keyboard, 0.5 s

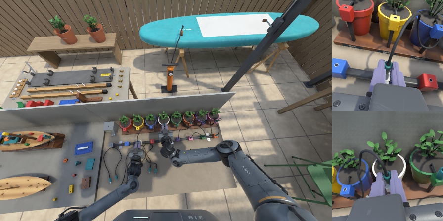R -13 806 234, -10 50 86, 99 0 11, 13. L -212 878 119, -8 50 86, 100 0 9, 13. Base. Head 0 66. Camera 955, 0 91 41, 100 0 0

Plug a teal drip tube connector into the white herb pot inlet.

R> f13 s2 x13 L> f13 s1 x13
